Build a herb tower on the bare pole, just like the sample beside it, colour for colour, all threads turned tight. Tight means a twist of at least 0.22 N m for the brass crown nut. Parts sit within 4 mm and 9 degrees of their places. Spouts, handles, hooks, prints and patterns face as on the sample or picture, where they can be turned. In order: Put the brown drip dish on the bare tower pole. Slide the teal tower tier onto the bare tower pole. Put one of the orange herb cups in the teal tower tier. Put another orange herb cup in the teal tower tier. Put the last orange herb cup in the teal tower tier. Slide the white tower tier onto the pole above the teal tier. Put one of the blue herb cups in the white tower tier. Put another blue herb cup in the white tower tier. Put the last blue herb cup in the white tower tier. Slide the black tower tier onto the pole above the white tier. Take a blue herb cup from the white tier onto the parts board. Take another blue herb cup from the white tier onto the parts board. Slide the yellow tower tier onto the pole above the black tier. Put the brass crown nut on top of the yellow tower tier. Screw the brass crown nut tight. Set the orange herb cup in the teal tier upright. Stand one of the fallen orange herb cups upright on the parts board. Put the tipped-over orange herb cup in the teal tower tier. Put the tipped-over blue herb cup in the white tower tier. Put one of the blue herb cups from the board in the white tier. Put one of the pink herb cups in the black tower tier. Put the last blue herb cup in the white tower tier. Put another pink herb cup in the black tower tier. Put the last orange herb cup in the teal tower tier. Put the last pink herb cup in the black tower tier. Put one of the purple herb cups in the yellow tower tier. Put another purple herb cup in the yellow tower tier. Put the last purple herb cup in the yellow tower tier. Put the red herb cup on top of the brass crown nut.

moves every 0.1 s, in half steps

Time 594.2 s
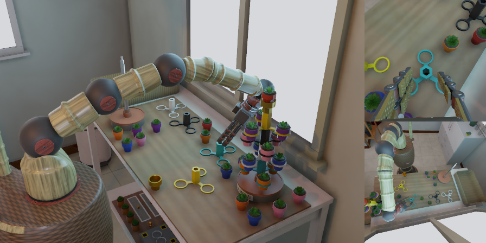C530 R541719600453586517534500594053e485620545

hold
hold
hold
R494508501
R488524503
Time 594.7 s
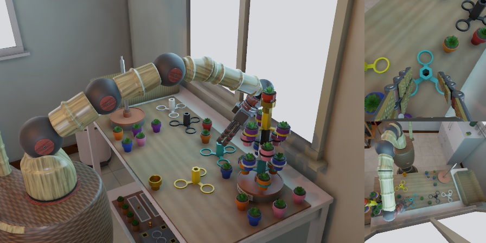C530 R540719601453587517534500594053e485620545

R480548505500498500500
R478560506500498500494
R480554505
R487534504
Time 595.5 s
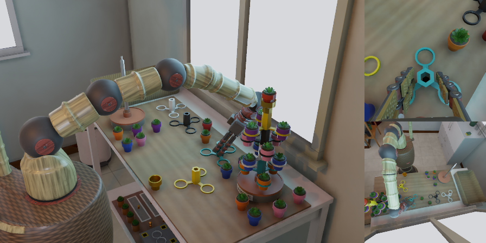C530 R536733602453586517534500594047e485626547

hold
R497496499
hold
hold
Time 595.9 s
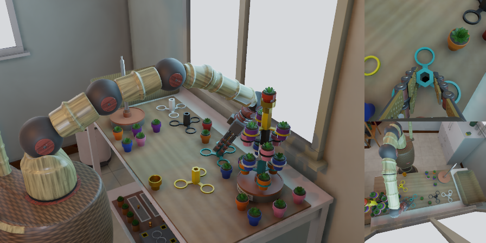C530 R537733602453587516534500594030e485625547

hold
R497494499500500500494
hold
hold
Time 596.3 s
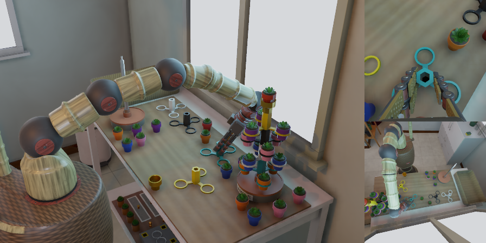C530 R537733602453587516534500594029e485626547

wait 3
R496484500
R494468501
R487440509502504499500
R475418517500506500500
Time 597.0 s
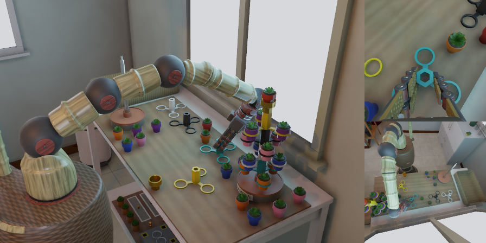C530 R536728603453587517534500594029e484621547

R459400529500510500500
R443394539500512500500
R430396548500514500500
R423402551498514501500
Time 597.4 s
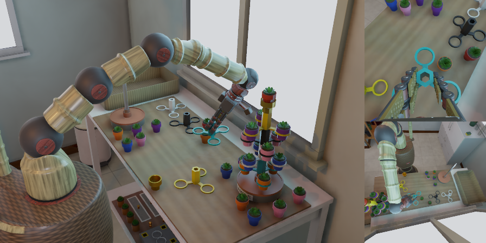C530 R526708610456587522542499591029e474602547

R417408550499514503500
R415410549501512502500
R412410548501508502500
R408412548501506502500
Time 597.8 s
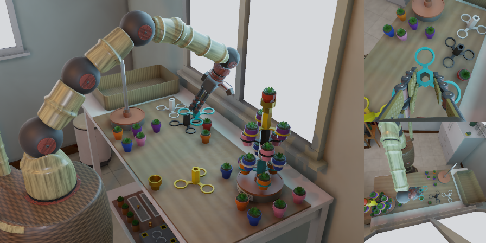C530 R509690620457587525550500587029e460585548

R407414546500504500500
R407416546500504500500
R405416547
R405418547499502503500
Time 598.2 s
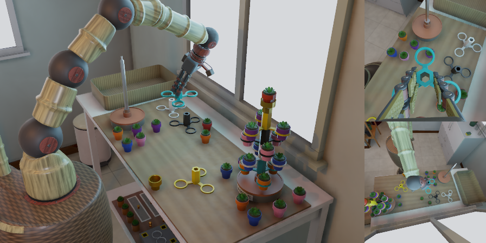C530 R490673630459587526553499585029e445573547

R405418547499504503500
R407418550501504502500
R408420552501504502500
R407422557501504502500
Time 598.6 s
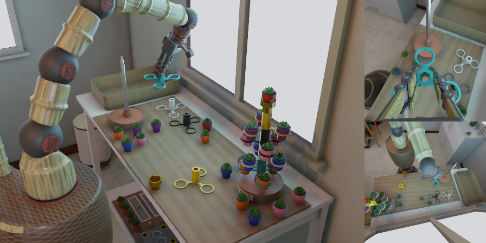C530 R470658640459587527555500584029e432565546

R409426560501506502500
R412428566500508500500
R415432571500508500500
R415438575501508502500
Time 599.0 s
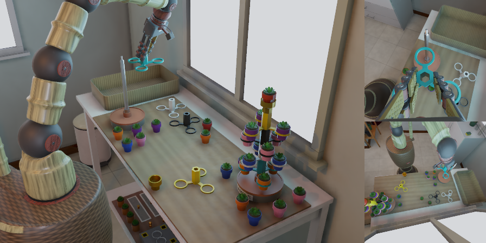C530 R452644654461587529559500581029e422561548

R411450577503508501500
R410464575503508501500
R413484567503506501500
R425500557503504501500
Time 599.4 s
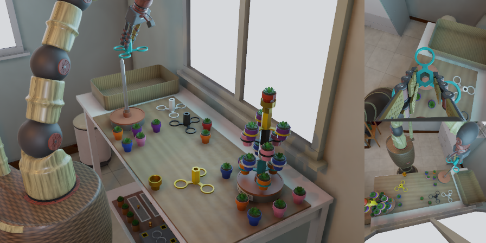C530 R434637669462587531563500578029e415562554

R449508536
R469508519501502502500
R487504504
hold
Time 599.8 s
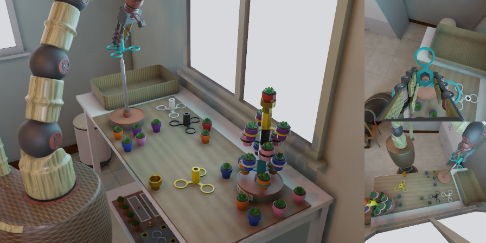C530 R425639675462587532564500577029e413563557

hold
hold
hold
R503498496
R505498493
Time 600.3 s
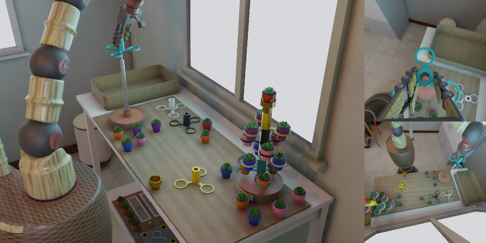C530 R425639675462587532564500577029e413563557

hold
hold
hold
hold
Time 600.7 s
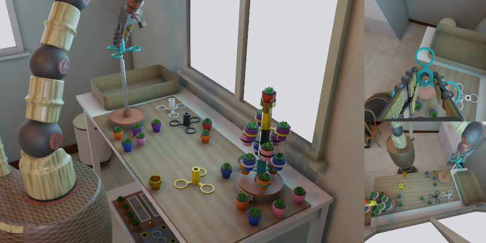C530 R426639675462587532564500577029e413563556

R498508496
R498520496
R498532496
R500536496
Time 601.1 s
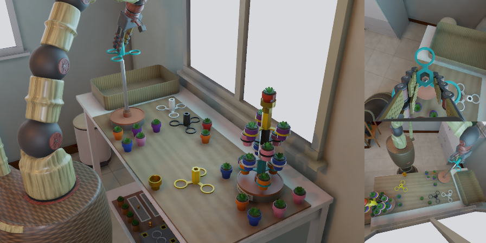C530 R426644675462587532564500577029e413563557

R500538496
R499540494
R500542496
R500546496
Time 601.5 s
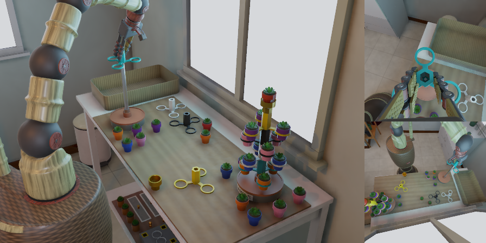C530 R426653675462587532564500577029e414565558

R501562497
R500580496
R500590496
R500590496
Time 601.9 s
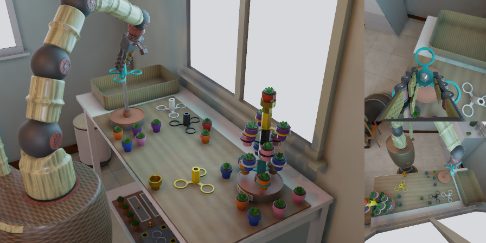C530 R426670675462587532564500577029e415569562

R500592496
R500594496
R501592497
R500592496500500500500
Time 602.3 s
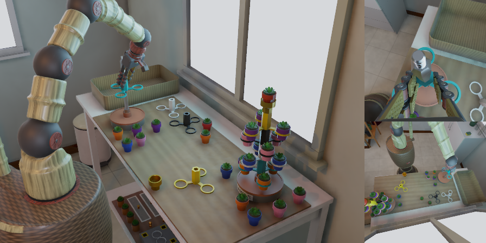C530 R426690675462587532564501577029e418575568

R500592496
R500590496
R500578496500508500500
R500564496502514499500
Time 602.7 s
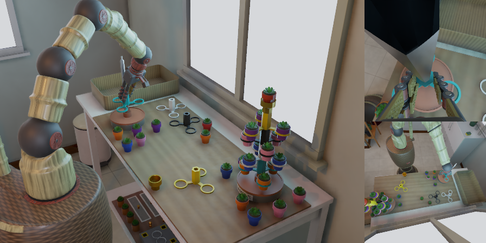C530 R426708675462587532566501575029e421583574

R500540496502516499500
R500522496500512500500
R500506496
R500502496
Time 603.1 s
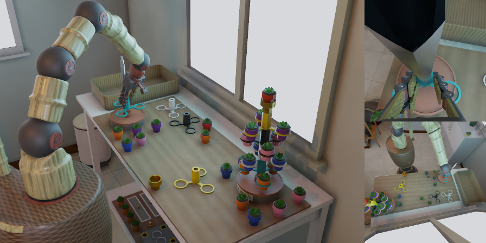C530 R426713675465587535571500570029e421585576

hold
hold
R500498496499500498519
hold
Re506504517
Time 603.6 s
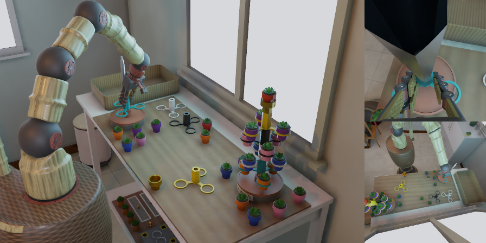C530 R426713675465587535571500570029e420585576

hold
hold
hold
hold
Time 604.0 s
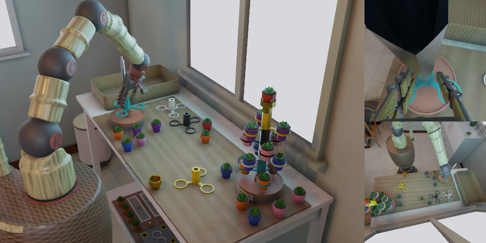C530 R426713675465587535571500570048e421585576

hold
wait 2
R506488490
R518476482
R543462465
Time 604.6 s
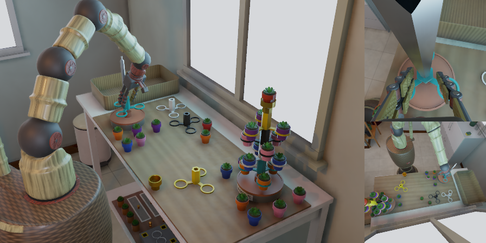C530 R428711673465587535571500570048e421583575

R567456449497498499500
R591464435494496496500
R610476433492496493519
R619490435494496492500
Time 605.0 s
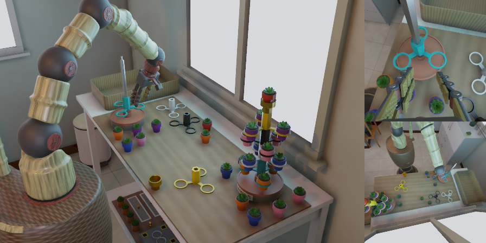C530 R447705661468589531570500571048e427579567

R622500436494496492500
R625508436493496495500
R627510440496496495500
R627514442496496497500
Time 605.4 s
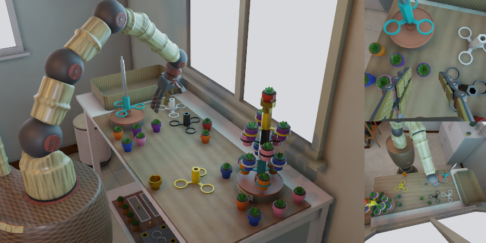C530 R473707649469591528568500573063e439582563

R626516443498496496500
R626516445498496496500
R625516445499496498500
R625520445503496501500
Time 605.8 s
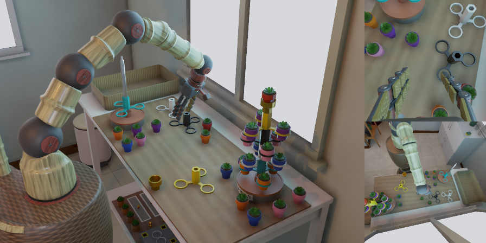C530 R499710638469592526566501576067e453590560

R623522446504496503500
R609528451504496505500
R589532459504496503500
R557532470503498501500
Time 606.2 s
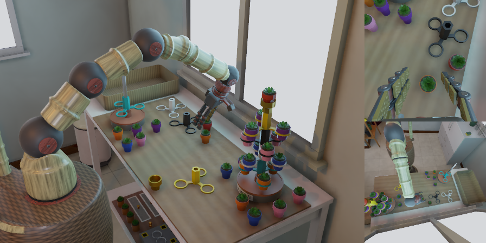C530 R520717629465590527563501578067e468603556

R531520482
R512508492
R501500497
hold
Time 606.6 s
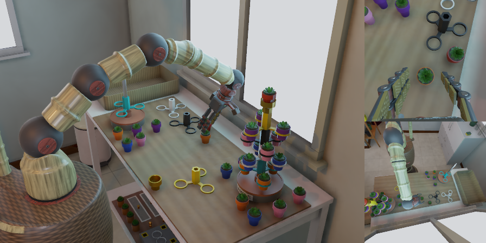C530 R523719628466590528563500577067e471607555

hold
hold
hold
R495496503
R493496504
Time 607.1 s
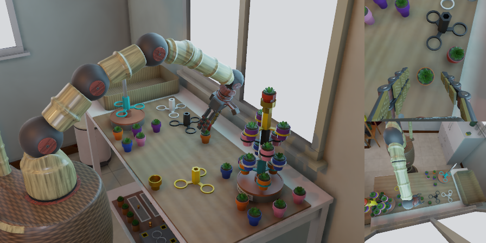C530 R523719628466590528563500577067e471607555

hold
hold
hold
R497506499
R496520497
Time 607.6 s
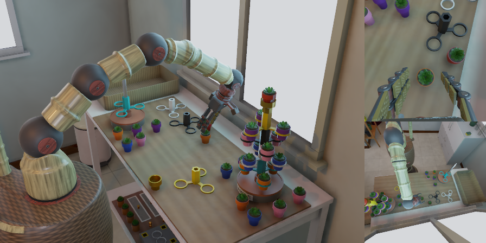C530 R523720628466590528563500577067e471607555

R495540498
R497550499500500500493
R495546498
R496530497
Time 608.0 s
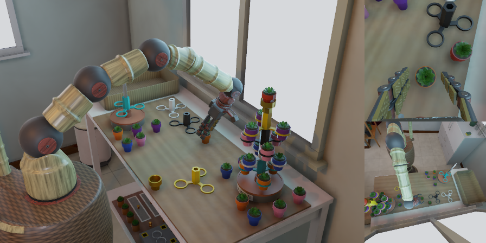C530 R522729628465590527563501578067e473613557

Re508510507
R497500499
hold
R496498500502500499484
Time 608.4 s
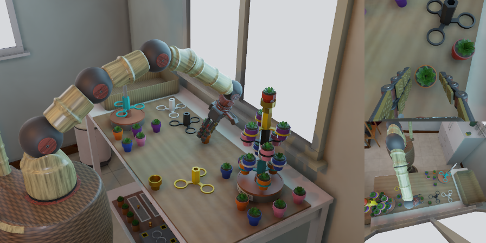C530 R522731628466590528563500577060e473613557

hold
hold
hold
hold
hold
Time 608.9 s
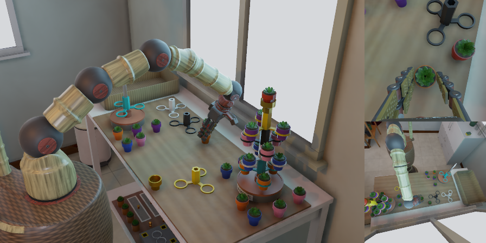C530 R522731628466590528563500577046e473613557

R496484500
R491470504
R472454516499498498500
R450446529500496500500
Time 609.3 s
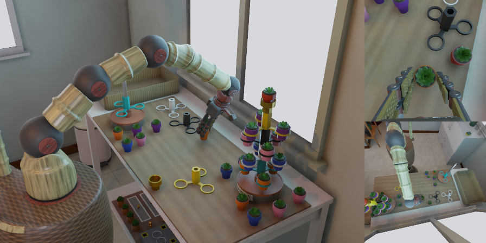C530 R519726630466590528563499578046e471609557

R423446547500492500500
R404454558498490501500
R394462565498490501500
R394466565500490500500
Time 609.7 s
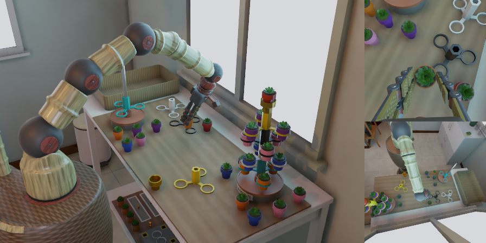C530 R500717642464590525558500582046e461600562

R394466565500490500500
R394464565501490502500
R394464565501490502500
R395466563501490502500
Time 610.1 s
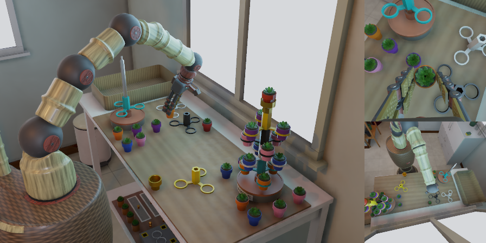C530 R478711656463590523552500586046e449594569

R396466565501490502500
R395468563501490502500
R396468565501490502500
R399470561500490500500
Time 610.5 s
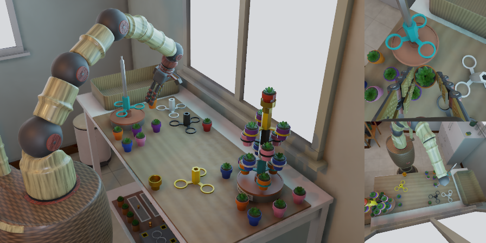C530 R457705669461590520546500589046e438592575

R409484556500492500500
R423498547503494501500
R448510530
R471510514
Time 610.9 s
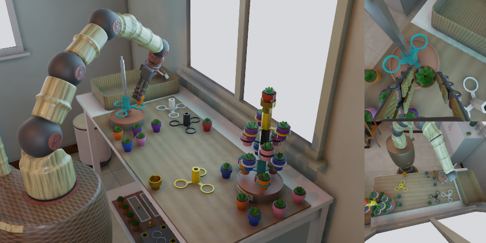C530 R442706678460590518542500591046e430593581

R488506503501500502500
hold
R501496497
hold
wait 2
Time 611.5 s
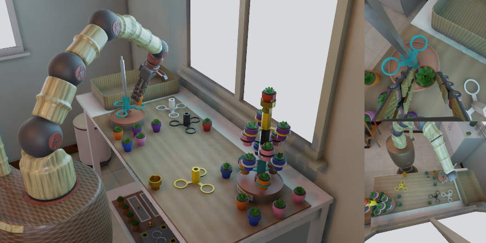C530 R442707679460590519542500591046e430594582

R502496495
R504494494
hold
hold
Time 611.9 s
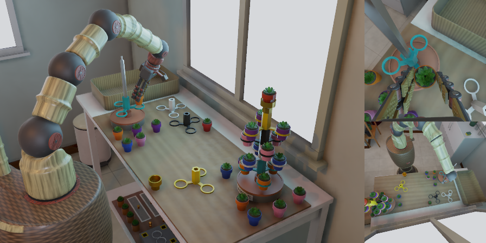C530 R442706678460590519542500591046e430594581

hold
R500512500
R500528500
R500540496
R501538493
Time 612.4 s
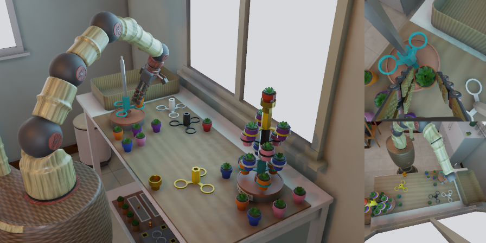C530 R442711679460590519542500591046e430597583

R500532491
R500520491500500500516
hold
R500498496
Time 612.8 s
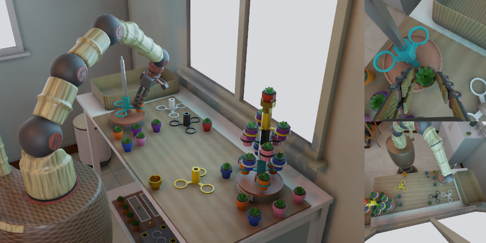C530 R442717678460590518542500591047e431599584

hold
R501496497
hold
hold
hold
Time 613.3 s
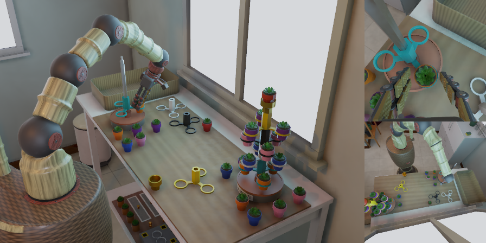C530 R442717678460590518542500591063e431599584

R505484491
R512472483502502499500
R527460460502506499500
R539458434500512500500
